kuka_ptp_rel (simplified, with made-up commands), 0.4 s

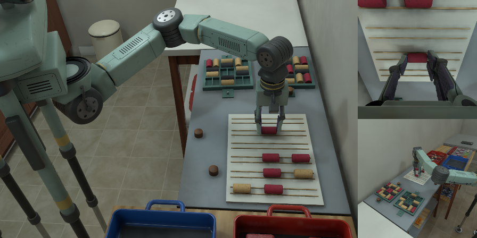R joints -29 103 87 90 77 93 50, 749 -160 44, 0 0 -100, -93 36 0, 44. Torso joints 619. Base. Camera 372 -874 795, 12 74 -66, 96 -25 -11

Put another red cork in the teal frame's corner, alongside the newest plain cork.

PTP_REL {A1 -2.02, A2 3.23, A3 -2.16, A4 -1.89, A5 -3.10, A6 2.57, A7 -6.48}
GRIP(39.7)
